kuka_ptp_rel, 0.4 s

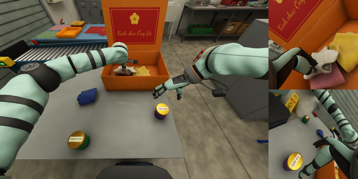R joints 108 84 -86 125 136 -55 -16, 432 -139 157, 0 0 -100, 10 100 0, 81, tips 13 -11 103, 18 89 104, 3 90 105. L joints 100 36 -77 69 77 -81 93, 711 67 92, 6 1 -100, -99 -11 -6, 0, tips 4 -30 104, 17 -39 104, 3 -47 107. Torso joints 149. Base. Head 0 36. Camera 214 -1 473, 64 0 -77, 0 -100 0

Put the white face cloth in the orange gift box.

R: PTP_REL {A1 -0.15, A2 -0.08, A3 -0.06, A4 -0.03, A5 -0.12, A6 0.12, A7 -0.08}
L: PTP_REL {A1 -0.38, A2 0.10, A3 -1.18, A4 0.12, A5 3.43, A6 0.01, A7 -0.72}
